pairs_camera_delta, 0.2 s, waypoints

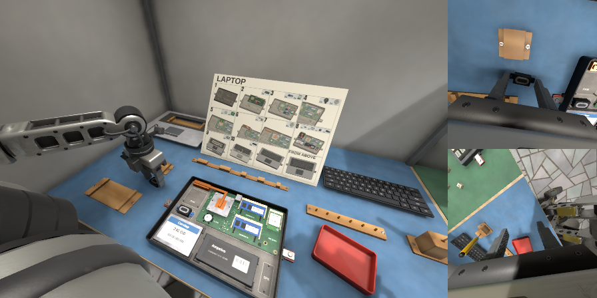R 379 199 116, 0 78 63, -69 46 -56, 59. L -222 96 520, 0 78 63, 86 32 -39, 52. Base. Head 33 39. Camera 424, 0 -78 -63

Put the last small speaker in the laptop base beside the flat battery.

R: position x=+0 y=+0 z=+0 | L: position x=+0 y=+1 z=+1 | base forward=+0 left=+0 turn_left=+0.0
